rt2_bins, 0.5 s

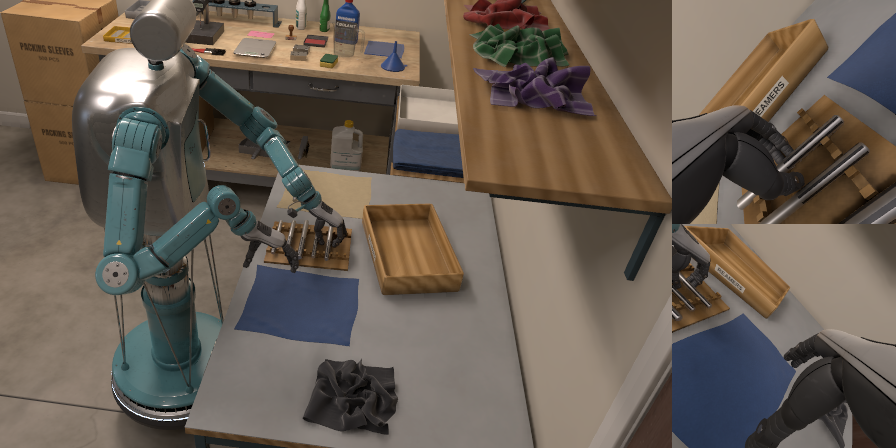R 358 -309 970, 0 0 -100, 100 0 0, 96, tips 15 -12 123, 21 106 124, 4 106 125. L 516 -26 825, 0 0 -100, -100 10 0, 23, tips 16 -28 124, 21 -65 125, 4 -66 125. Base. Camera 446 -1463 1960, 5 80 -59, 100 -2 6

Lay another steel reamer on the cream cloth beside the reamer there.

0 128 128 128 128 128 128 0 128 128 128 128 128 128 128 128 128 128 128 128 128 128 128 242 128 121 128 128 135 128 128 136 128 128 128 128
